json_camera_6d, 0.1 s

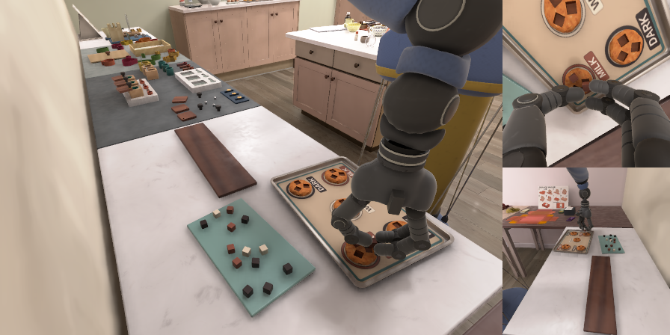R 213 136 485, 5 82 58, 96 13 -26, 4, tips 0 -15 159, 15 14 161, -15 9 159. Camera 1219, -5 -82 -58
{"arm": {"position": [0.213, 0.136, 0.485], "rotation": [0.284, -0.563, 0.776, 0.958, 0.128, -0.258], "gripper": 0.004, "thumb": [0.000, -0.015, 0.159], "index": [0.015, 0.014, 0.161], "middle": [-0.015, 0.009, 0.159]}}

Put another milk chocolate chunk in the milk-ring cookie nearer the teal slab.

{"arm": {"position": [0.213, 0.136, 0.486], "rotation": [0.284, -0.563, 0.776, 0.958, 0.128, -0.258], "gripper": 0.000, "thumb": [0.000, -0.012, 0.157], "index": [0.015, 0.009, 0.158], "middle": [-0.015, 0.009, 0.159]}}
